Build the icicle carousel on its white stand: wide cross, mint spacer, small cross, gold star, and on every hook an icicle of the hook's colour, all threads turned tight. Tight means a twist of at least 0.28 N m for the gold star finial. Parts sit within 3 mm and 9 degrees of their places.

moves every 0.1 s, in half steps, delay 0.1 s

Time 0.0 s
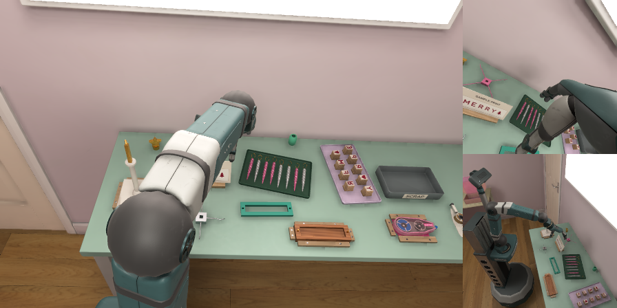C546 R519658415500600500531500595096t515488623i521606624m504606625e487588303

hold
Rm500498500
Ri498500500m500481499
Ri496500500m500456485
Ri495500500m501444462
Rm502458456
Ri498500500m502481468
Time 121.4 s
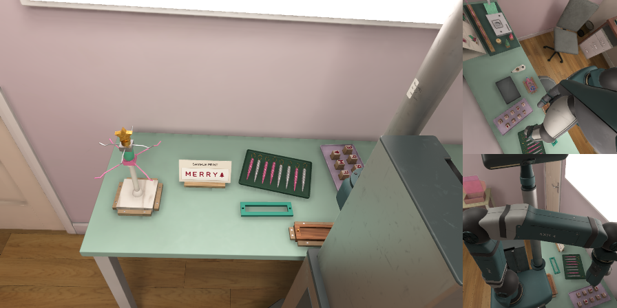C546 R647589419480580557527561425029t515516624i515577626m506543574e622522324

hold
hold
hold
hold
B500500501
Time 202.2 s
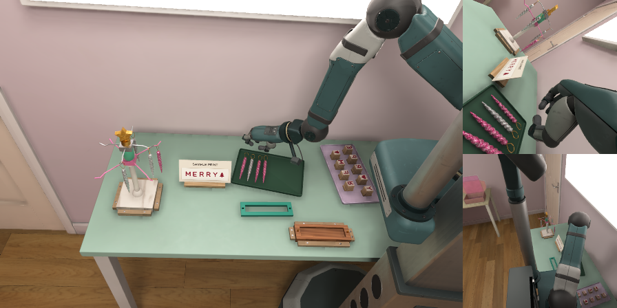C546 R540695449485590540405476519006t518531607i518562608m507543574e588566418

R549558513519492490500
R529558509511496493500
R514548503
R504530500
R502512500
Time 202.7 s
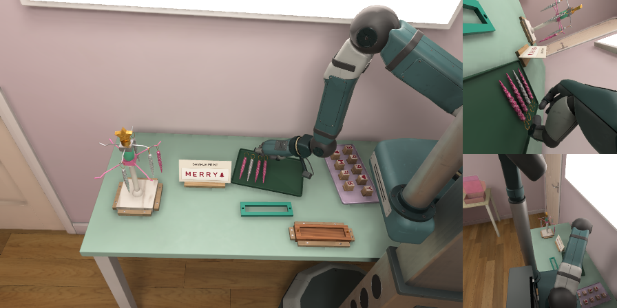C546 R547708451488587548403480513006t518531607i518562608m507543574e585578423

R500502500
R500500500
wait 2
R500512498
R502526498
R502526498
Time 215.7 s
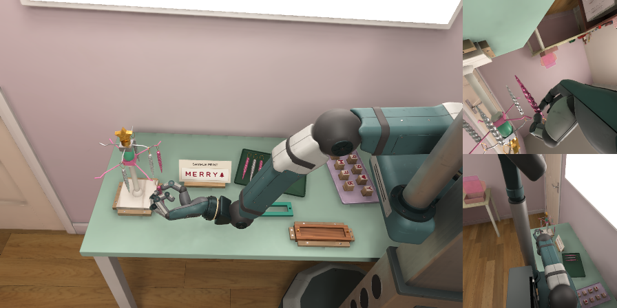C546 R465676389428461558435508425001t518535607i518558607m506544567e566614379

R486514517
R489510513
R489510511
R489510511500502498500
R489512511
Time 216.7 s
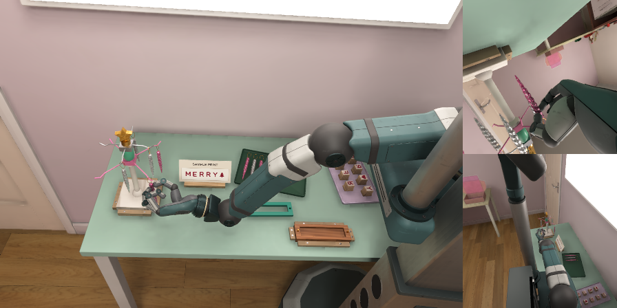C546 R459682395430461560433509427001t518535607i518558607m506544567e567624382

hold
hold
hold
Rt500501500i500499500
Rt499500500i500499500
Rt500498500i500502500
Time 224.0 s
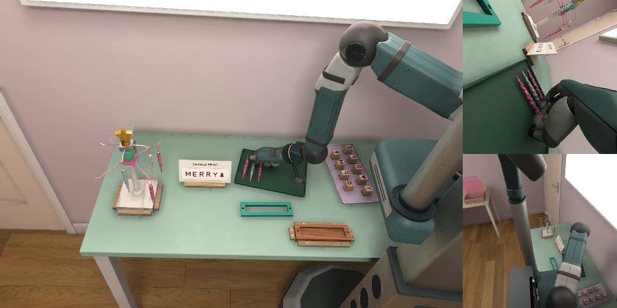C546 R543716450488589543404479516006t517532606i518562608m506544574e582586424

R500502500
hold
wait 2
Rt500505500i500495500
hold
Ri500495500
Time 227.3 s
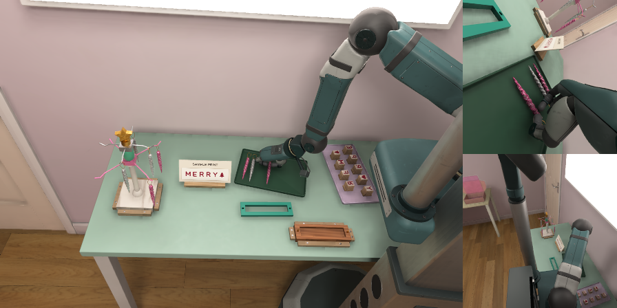C546 R551716449506594534401500517005t518531606i518560608m507544566e585578424

Rm500500506
Rm500500506
Rm500499503
R502504500m500500502
R504504498
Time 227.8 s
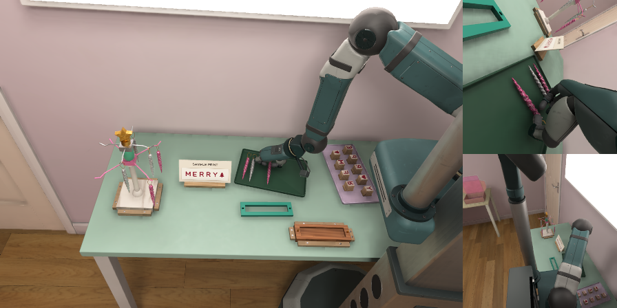C546 R551717449506594534401500517006t518532606i518562608m507543573e585578424

hold
Rm500500501
R500500500
hold
hold
R500502500
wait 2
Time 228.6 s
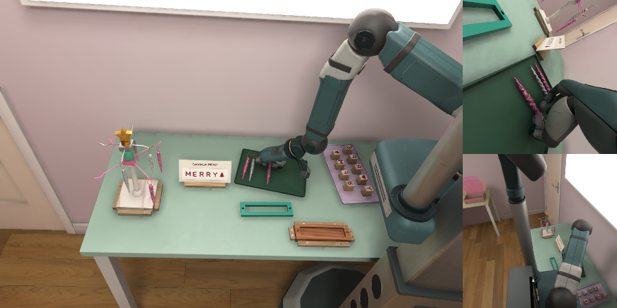C546 R551717449506594534401500517006t518532606i518562608m507543574e585579424

hold
hold
R500502500
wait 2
R502500500t500504501i501495500
hold
Rt500504500i501495500
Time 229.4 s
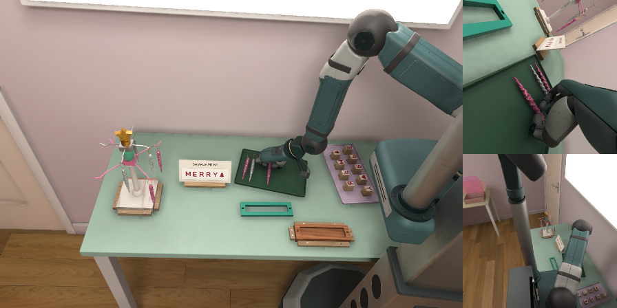C546 R551717449506594534401500517002t518534607i518559608m507543574e585579424

Rt500498500i500499500
Rt500500498i500498498m500500499
Rt500502498i500497498m500500497
hold
Rm500500497
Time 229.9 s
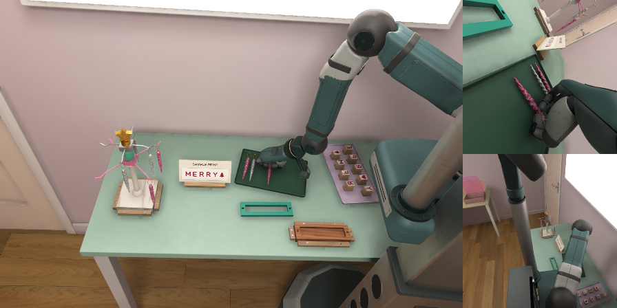C546 R551718449506594534401500517001t518534606i518557607m507543572e585579424

Ri500498500m500500497
Rt500501500m500500497
hold
R500498500m500501499
R500488500
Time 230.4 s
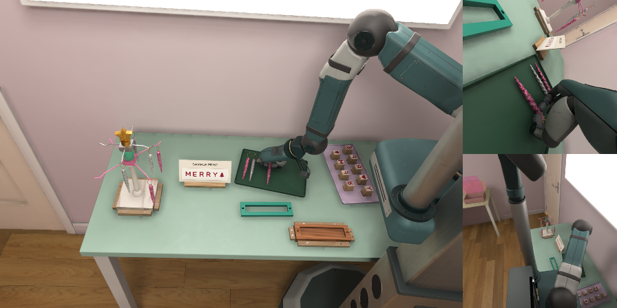C546 R551717449506594534401500517001t517534606i518557608m507543568e585579424

R500474500
R498458498502498500500
R493446493504494500500
R482438478508486501500
R471434463514476499500
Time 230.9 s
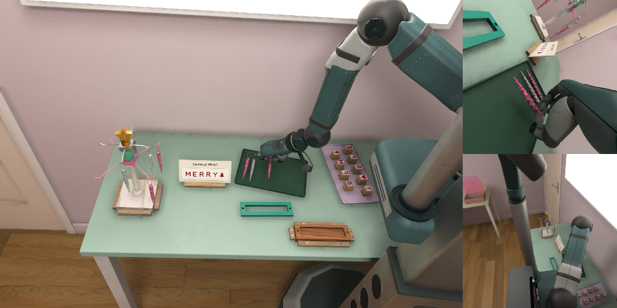C546 R549705447504593538401499511002t517534606i518557608m507544568e587568420

R464442454518470500500
R460452450518468502500
R457456448518468502500
R455456446518468502500
R453456445518468502500
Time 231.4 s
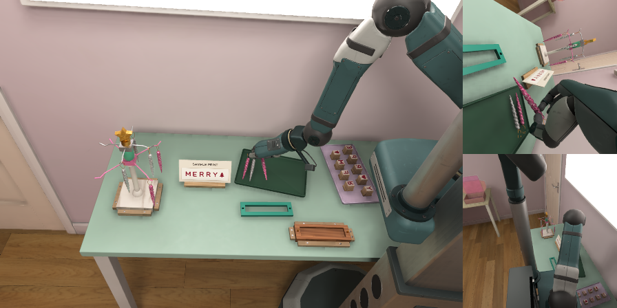C546 R538691434490585552402499482002t517534606i518557608m507544568e588559408

R453454445518468502500
R453454445520468502500
R453454445520468502500
R453456445520470504500
R456458450520472504500
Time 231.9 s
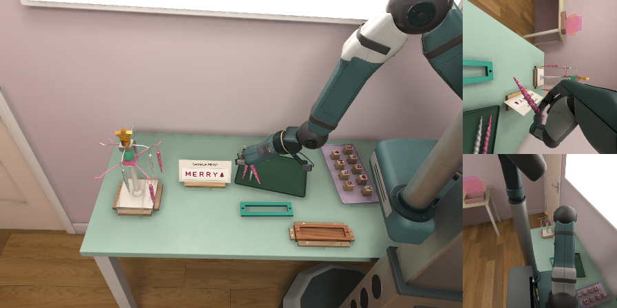C546 R524679420472573562411504455002t517534606i518557608m507544568e589552396

R464466458516478503500
R475476470512484501500
R487488485506492501500
R497496494
hold
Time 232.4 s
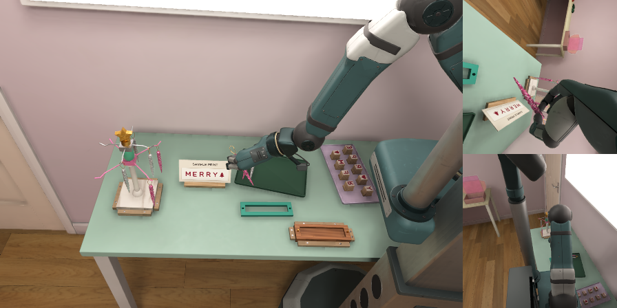C546 R518673414463567564417507444002t517534606i518557608m507544568e590550392

hold
hold
hold
B498500498
R500500500 B493500492
B484500482
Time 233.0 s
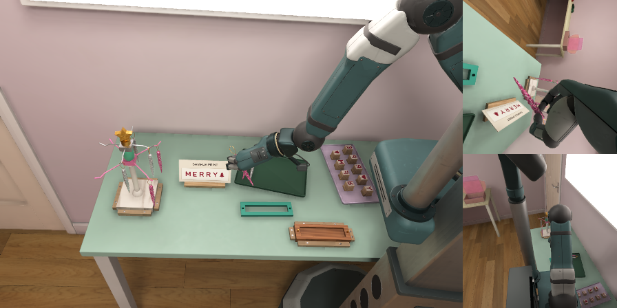C546 R518673414463567564417507445002t517534606i518557608m507544568e590550391

B475501472
R500500498 B467501463
R502500500 B461502457
B454502449
B447503442
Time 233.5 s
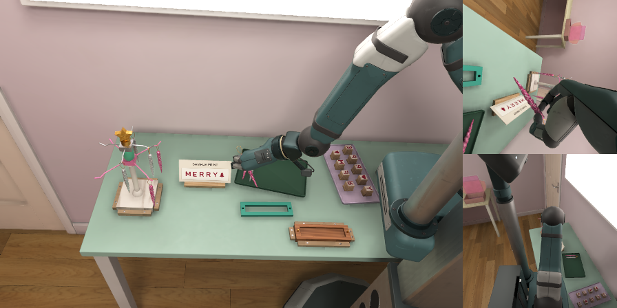C546 R525673415473567569410507458002t517534606i518557608m507544568e592550381

B442503436
R500500500 B438504431
B435504427
Rt501502500i501497499 B432505425
B430505423
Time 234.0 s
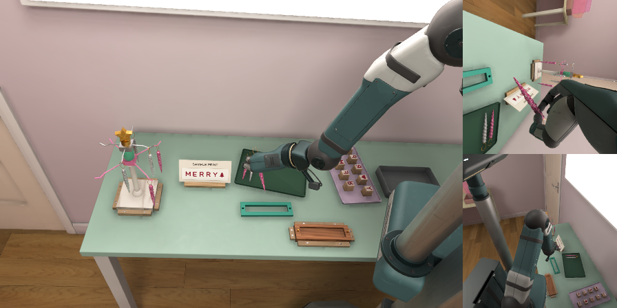C546 R535673412492567574402507483002t518534606i518557608m507544568e591550363

R500498500 B429505422
B430505423
B431505424
B434505427
B437505432
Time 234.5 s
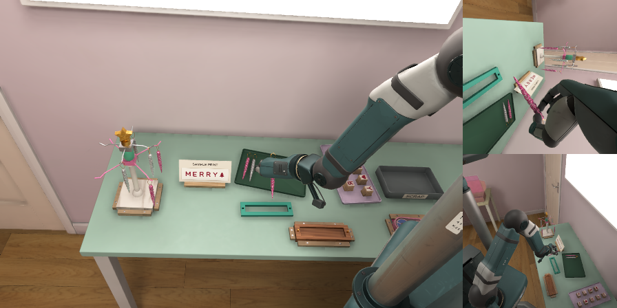C546 R546673406514567573401507513001t518534607i519557608m507544568e585550343

B442504437
B447503444
B453503449
R500500500 B460503455
B467502465
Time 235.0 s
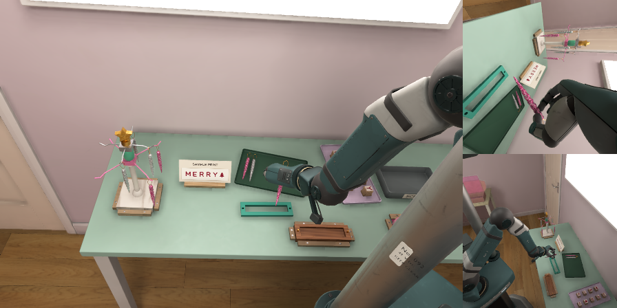C546 R552673401530567568406507534001t518534607i519557608m507544568e577550330

B475501476
B483501483
R498500500 B492501490
B495501497
B490501501
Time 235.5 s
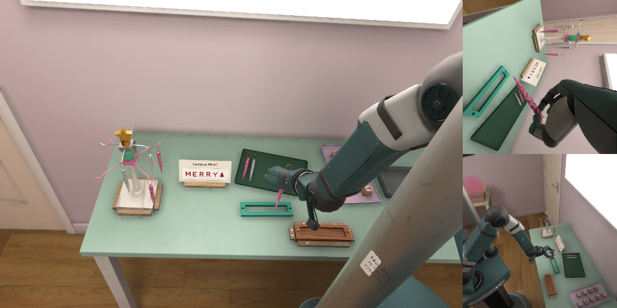C546 R552673398533567566408507538001t518534607i519557608m507544568e573550326

B478501503
R496500498 B466501508
B456500513
B449500516
B442499517
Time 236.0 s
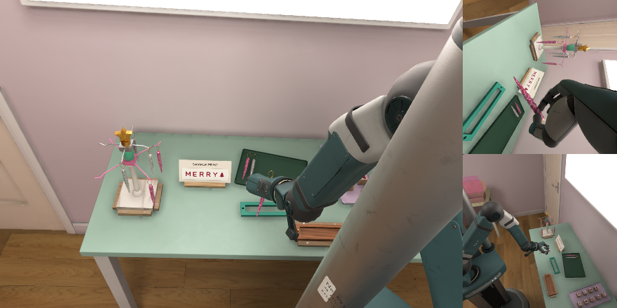C546 R533673389532567567407507537001t518534607i519557608m507544568e555550317

B437499518
B434499518
B434498518
B436498518
B439498514
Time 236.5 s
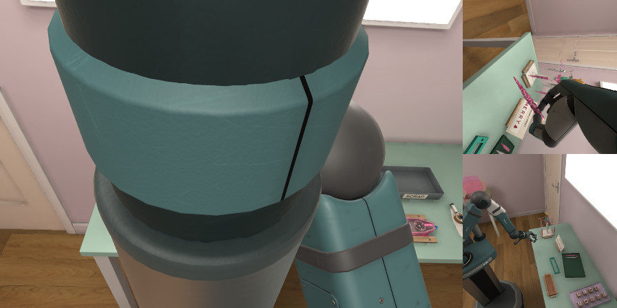C546 R495673369528567568406507532001t518534607i519557608m507544568e521550298

B444498512
B451498511
B459499508
B469499504
B481499503
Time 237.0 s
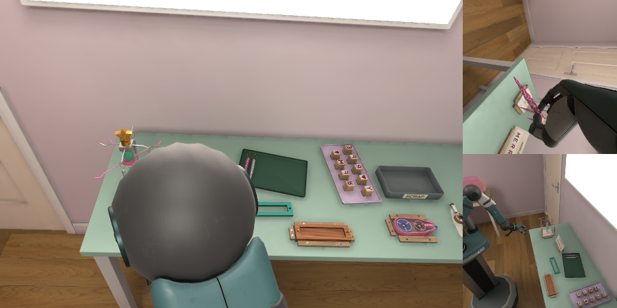C546 R469673353526567570404507529001t518534607i519557608m507544568e498550284

B492499501
hold
hold
hold
hold
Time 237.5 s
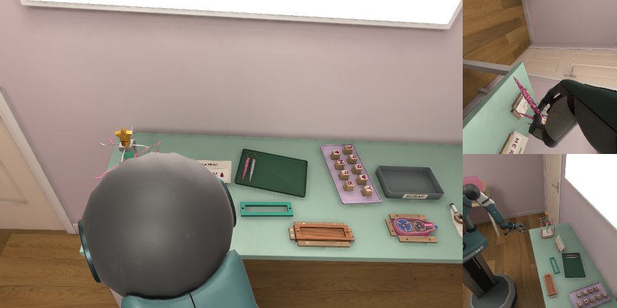C546 R467673352526567569404507528001t518534607i519557608m507544568e496550283

hold
hold
R489500509508494499500 B500500500
R474500520516488496500
R461500529523484492500
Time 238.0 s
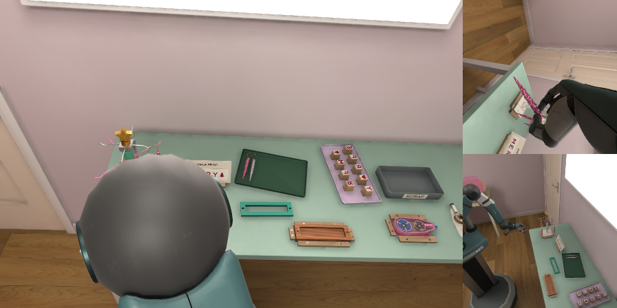C546 R465673354524563574403507525001t518534607i519557608m507544568e494552284

R453502534527482490500
R446502537531480491500
R444500537533482491500
R443500535533482491500
R441500535535482489500t500503498
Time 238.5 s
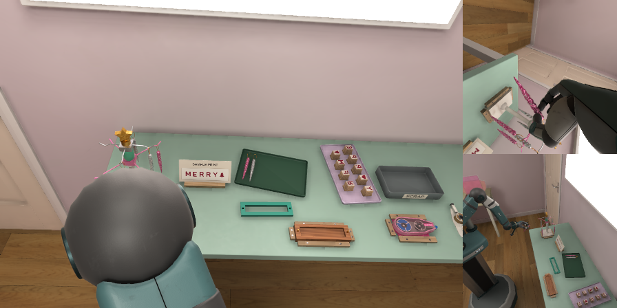C546 R450672365514537592401511511001t518534607i519557608m507544568e487563289

R439502534535484489500t500504498i500497498m500500499
R437502532533486489500
R435500530535486489500i500496498m500500498
R435500532535488489500m500500498
R435502532535490487500
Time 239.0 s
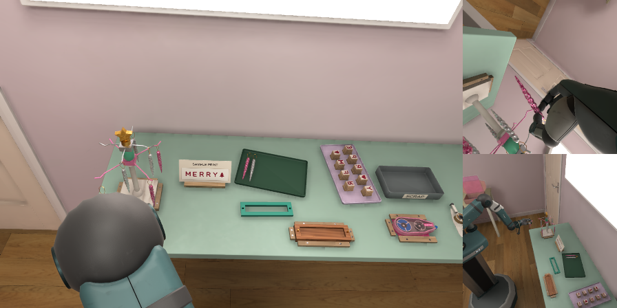C546 R433671375504505600402520503001t518534606i518557608m507544566e479578293

R437504534535490487500m500500498
R450510538531494489500
R468516539525498490500
R491520533515502493500
R510520525506504499500
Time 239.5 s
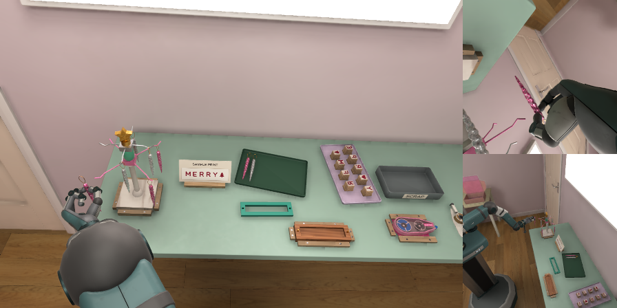C546 R422673386499479598404529505001t518534606i518557608m507544564e475596296

R511512513502502500500
Rt500502499i501497498m500500501
Rm500500502
Rm500500503
hold
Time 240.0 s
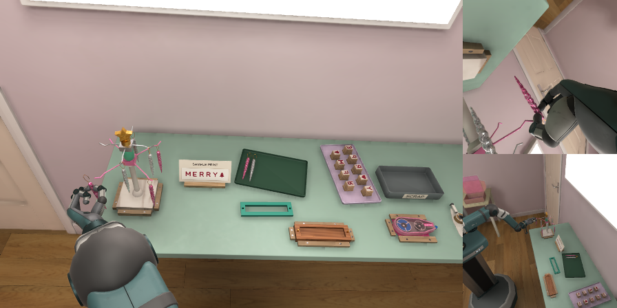C546 R424675387500478598404528507001t518534606i519557608m507544566e476598297

hold
R503510508500502500500
R506520517
R508520517500502500500
R511514511500502500500
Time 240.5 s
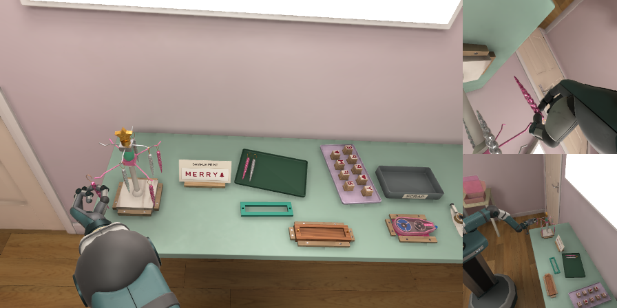C546 R425678390502478598404528508001t518534606i519557608m507544567e477602298

R511510509500502500500
R511510511500502500500
R511510511500502500500
R511510509500502500500
R511510507
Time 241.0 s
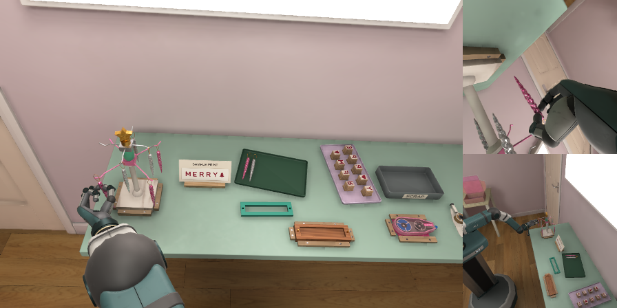C546 R428681393504478598405528510001t518534606i519557608m507544567e478605299

R509510507500502500500
hold
R502502500
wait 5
R498500500
hold
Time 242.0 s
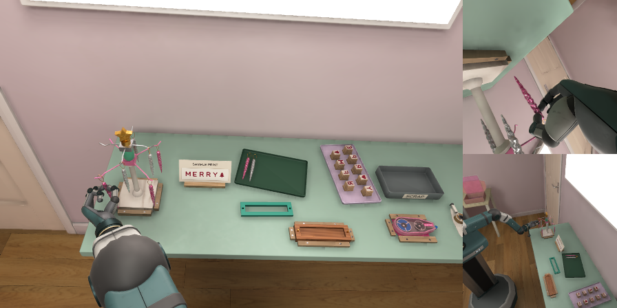C546 R429682394504478597405529511001t518534606i519557608m507544567e479607299

hold
hold
Rt500501500i500499500
Rt500501500i500499500
Rt500498500i500502500
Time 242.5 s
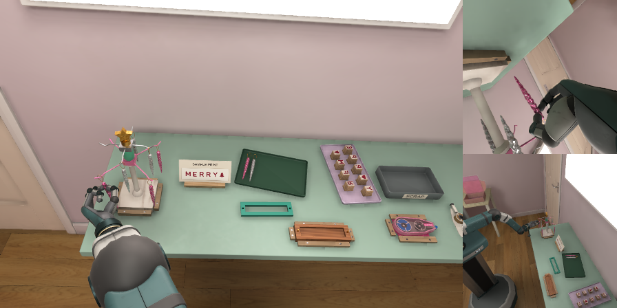C546 R429683394504478597405529511002t518534607i519557608m507544567e479607299

Rt500496501i500504499
hold
Rt500499500i500503500m500500501
R499500492t500501499i499502500m500499504
R500502482500498500500m500499505
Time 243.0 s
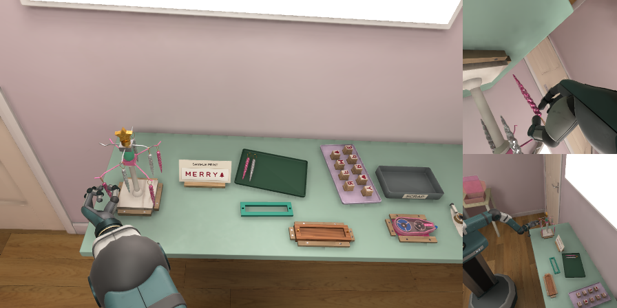C546 R429683394504478597405529511007t518531607i519561607m507544568e478607299

R501506470i499501500m499500505
R500506460498496502500
R505502450493496507500
R516494439487496513500m500500501
R522484434480498518500
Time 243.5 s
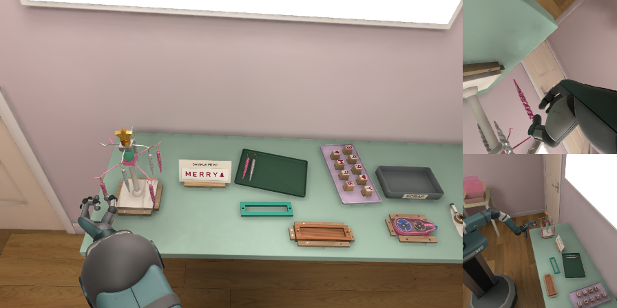C546 R429684383502482598404525507006t518532606i518562608m506544573e476600297

R526478436478498522500
R530476439476500524500
R530478435476500524500
R530480435476500524500
R528480436476500524500
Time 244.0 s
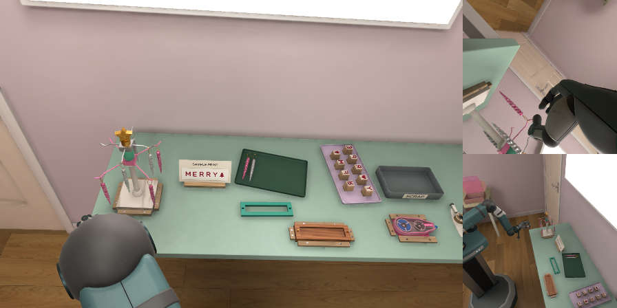C546 R437679365503505600400506502006t518532606i518562608m506543574e477584294

R523482444480500520500
R518486457485500515500
R510492475489500509500
R505496490
hold
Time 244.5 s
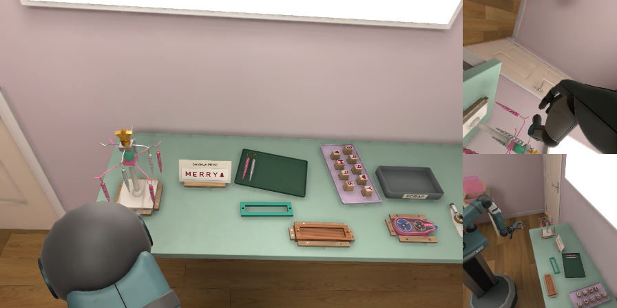C546 R441676353501520598400493503006t518532606i518562608m506543574e477576291

hold
hold
hold
B501500500
B506500501
B512500502
